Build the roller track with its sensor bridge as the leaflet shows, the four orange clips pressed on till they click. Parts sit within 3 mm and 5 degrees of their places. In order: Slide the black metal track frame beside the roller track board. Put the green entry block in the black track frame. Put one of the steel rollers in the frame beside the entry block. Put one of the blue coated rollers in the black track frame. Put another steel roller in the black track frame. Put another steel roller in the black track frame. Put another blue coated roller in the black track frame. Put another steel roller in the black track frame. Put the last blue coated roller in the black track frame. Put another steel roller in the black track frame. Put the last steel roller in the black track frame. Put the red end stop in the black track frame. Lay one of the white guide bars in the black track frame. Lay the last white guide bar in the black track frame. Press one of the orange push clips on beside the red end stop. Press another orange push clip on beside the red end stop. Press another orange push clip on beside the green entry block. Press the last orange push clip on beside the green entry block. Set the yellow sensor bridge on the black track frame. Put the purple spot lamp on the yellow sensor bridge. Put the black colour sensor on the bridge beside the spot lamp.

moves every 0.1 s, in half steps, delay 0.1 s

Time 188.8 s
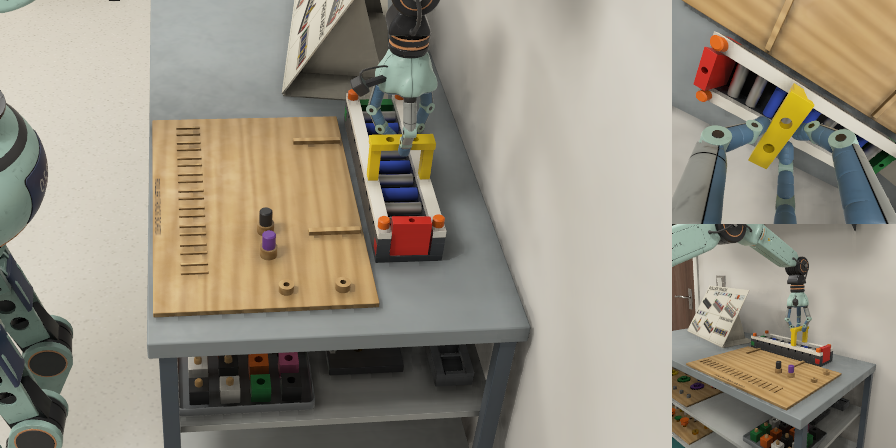C539 R537742604502600493487507599024t500473647i512511644m487510644e452653605

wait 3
Rt500510496i497495498m502495498
Rt500501500i500499500m500499500
Rt500498500i502501500m498501500
Rt500496500i504502500m497502500
Rt500492499i511505501m489505501
Rt500492499i516506502m486506502
R501500498t500497499i512504502m488504502
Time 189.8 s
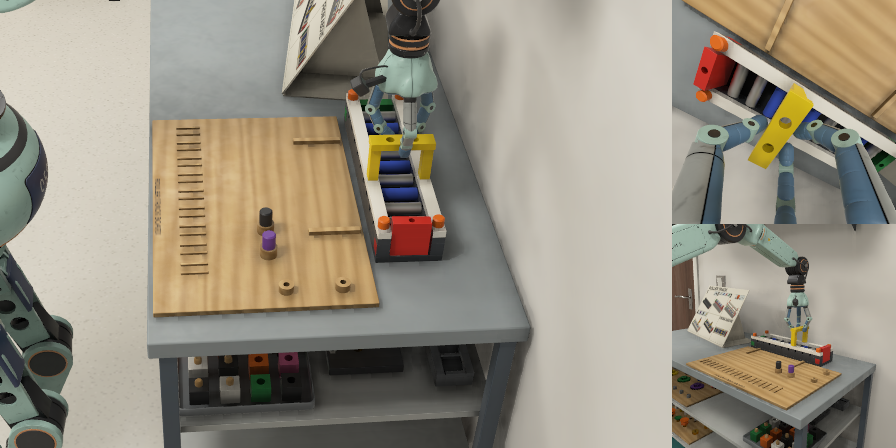C539 R537742604502600493487507599032t500469647i516513644m484513644e452653605

hold
R500494500t500503500
R500480500
R493466495500502500500
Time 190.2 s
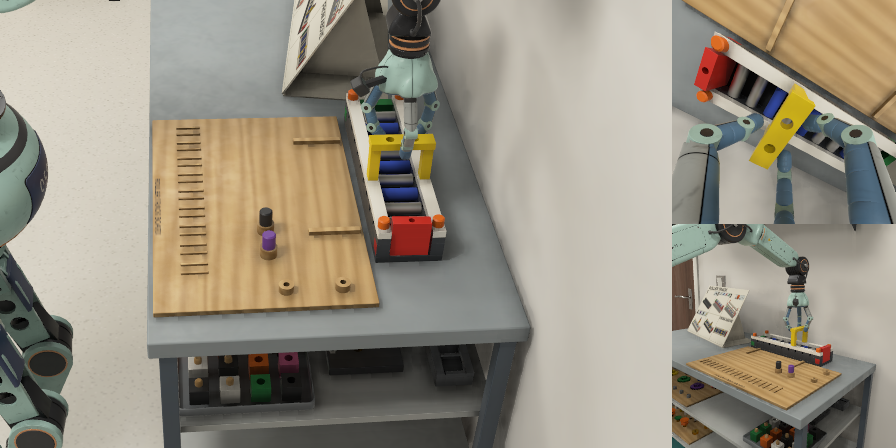C539 R537741604502600493487507599050t500466647i528517646m473516646e452653605

R482456486
R461460469503506499500
R432478445505510498500
R409496427507512499500
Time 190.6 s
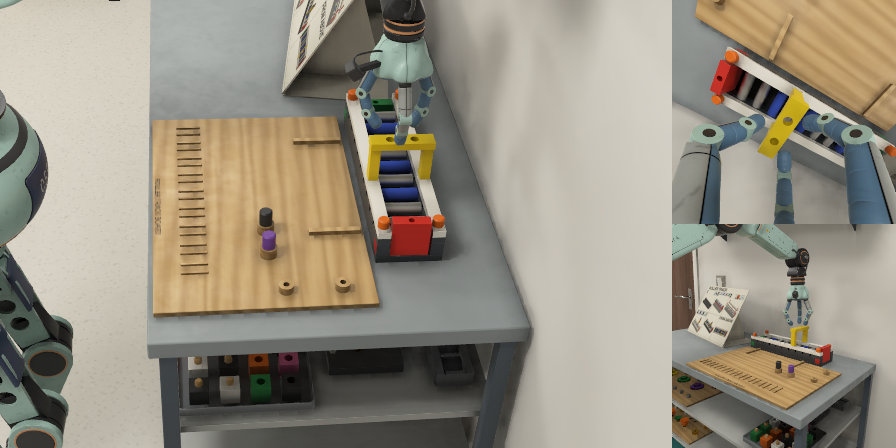C539 R533733601503600494489506599049t500467647i528517646m472516646e448645604

R400508421507514499500
R397516418507514499500
R395520417507514499500
R401530419506514500500
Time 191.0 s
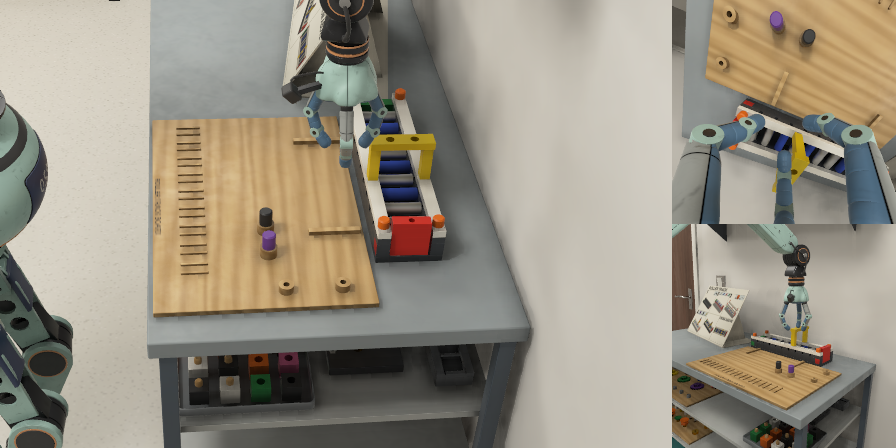C539 R509735582505600499501500600049t500467647i528517646m472516646e431626593

R409546427504514500500
R423560439504512500500
R451566461
R472566478502502501500
